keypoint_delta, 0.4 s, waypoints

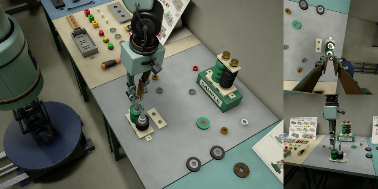R -18 797 584, -11 99 -6, -87 -12 -49, 23. Camera 970, 0 81 59, 100 0 0

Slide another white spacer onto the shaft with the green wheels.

R486524491517497512530508519
